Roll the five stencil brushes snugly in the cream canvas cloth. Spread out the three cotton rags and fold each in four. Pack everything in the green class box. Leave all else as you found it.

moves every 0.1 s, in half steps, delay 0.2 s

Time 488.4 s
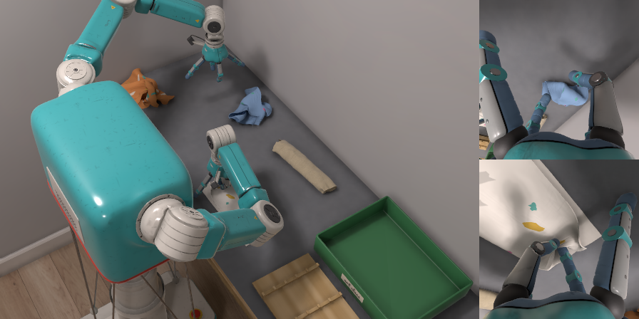C549 R497868537500600500445500583000t500493624i593500612m500505626r404500609e521820470 L488833630500600500467500594044t500529623i596500608m500472623r405500610e421754620

R501484496i497500502r505500504
R501478496r506500505
R499478496
R499476496i501500499r503500502
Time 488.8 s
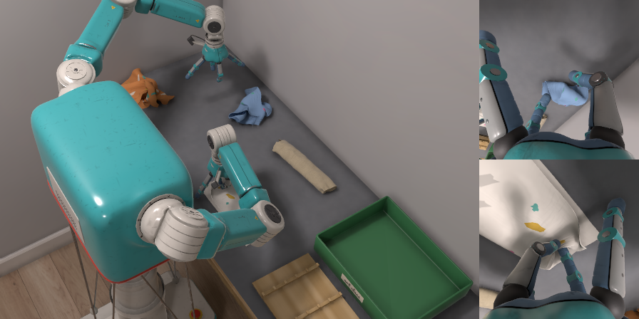C549 R497867537500600500445500583000t500494624i585500617m500505626r411500615e522820470 L488833630500600500467500594044t500529623i596500608m500472623r405500610e421754620

R501476496
R501480498r502500501
R501484498
Rr502500501e496504499
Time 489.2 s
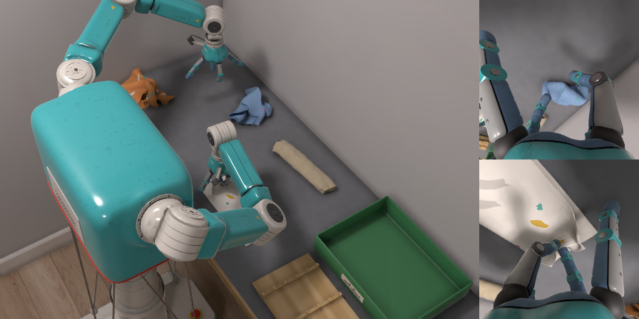C549 R498863536501600500445500584000t500494624i581500620m500505626r415500617e523818470 L488833630500600500467500594044t500529623i596500608m500472623r405500610e421754620

Rr503500501
Rr503500502
R498496499r504500502
hold
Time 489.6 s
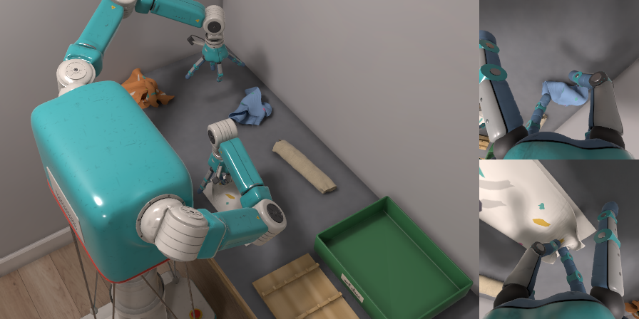C549 R498861536500600500445500584000t500494624i581500620m500505626r418500619e523818470 L488833630500600500467500594044t500529623i596500608m500472623r405500610e421754620

R497500501r501500501
R497508503r502500501
R495512502r501500500
R495514502r499500499
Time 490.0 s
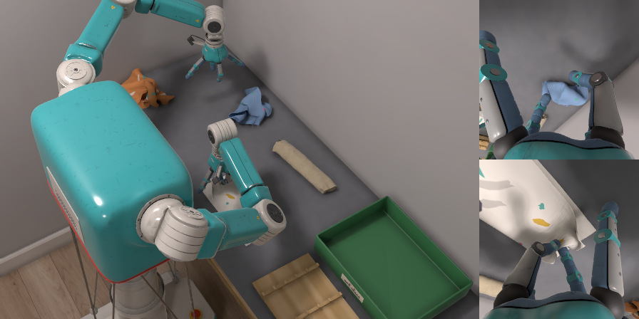C549 R498861536501600500445500584000t500494624i581500620m500505626r421500621e523818470 L488833630500600500467500594044t500529623i596500608m500472623r405500610e421754620

R495514502r500500499
R495512502r502500500
R497508501r503500501
R498502499
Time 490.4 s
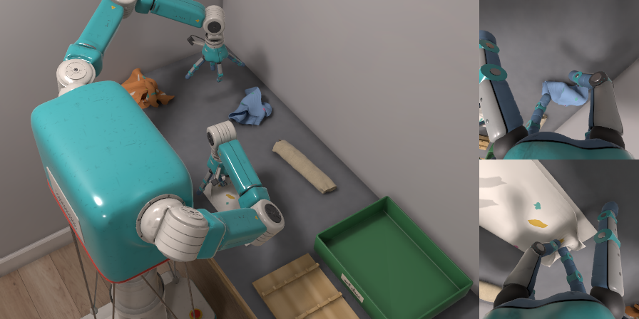C549 R497864537501600500445500583000t500494624i581500620m500505626r422500621e521819470 L488833630500600500467500594044t500529623i596500608m500472623r405500610e421754620

hold
hold
Rt500516489i505500497m500474481r498500499
R500498500t500503495i506500496m500491491r491500496
Rt500487499i510500493m500512497r485500491
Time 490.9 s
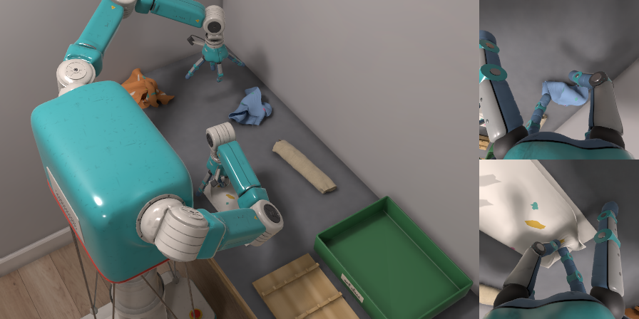C549 R497866537501600500445500583000t500494624i581500620m500505626r424500622e521820470 L488833630500600500467500594044t500529623i596500608m500472623r405500610e421754620

R498498499t500482500i513500490m500519498r485500491
Rt500480501m500522499r489500492
Rt500490500m500514500r492500494
Rt500497500m500505500
